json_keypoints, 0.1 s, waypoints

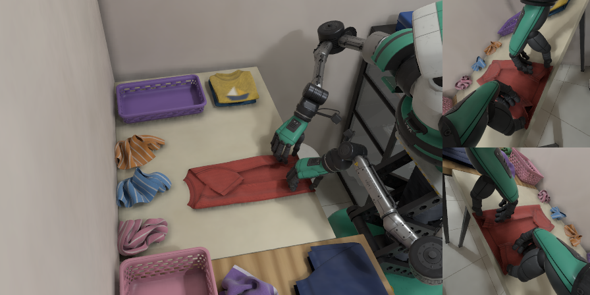R 440 -135 778, 0 -1 -100, 86 52 0, 33, tips 15 23 125, 21 70 126, 4 71 125, -13 70 122, -28 73 110. L 433 -12 777, 3 -1 -100, -85 53 -3, 32, tips 15 -23 124, 21 -70 125, 4 -70 125, -12 -71 122, -28 -72 110. Base. Camera 852 790 1772, -14 -71 -69, -98 19 0
{"right": {"points": [440.0, -134.1, 898.0, 417.7, -148.5, 778.0, 462.7, -121.3, 777.9], "thumb": [14.9, 22.9, 125.0], "index": [21.2, 70.5, 125.6], "middle": [4.0, 70.6, 125.3], "ring": [-12.5, 70.5, 121.8], "little": [-28.0, 72.6, 109.6]}, "left": {"points": [429.4, -10.2, 897.4, 410.3, 1.9, 776.7, 454.7, -25.9, 778.2], "thumb": [14.9, -22.9, 124.2], "index": [21.2, -70.4, 125.4], "middle": [3.9, -70.2, 125.2], "ring": [-12.1, -70.7, 121.9], "little": [-27.6, -72.3, 109.5]}, "base": [0.0, 0.0, 0.000]}

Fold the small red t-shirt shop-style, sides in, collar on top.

{"right": {"points": [443.9, -132.1, 894.6, 431.0, -140.5, 774.8, 454.5, -126.0, 774.5], "thumb": [16.5, 43.1, 120.1], "index": [20.7, 60.2, 123.5], "middle": [4.0, 65.5, 124.1], "ring": [-12.5, 64.3, 121.8], "little": [-27.0, 66.3, 109.6]}, "left": {"points": [432.4, -11.8, 894.2, 424.4, -6.7, 773.9, 446.2, -20.4, 774.6], "thumb": [17.0, -42.7, 119.1], "index": [20.2, -59.8, 122.2], "middle": [4.1, -64.8, 123.5], "ring": [-12.1, -64.5, 121.9], "little": [-27.5, -67.3, 109.5]}, "base": [-0.2, 0.0, 0.000]}
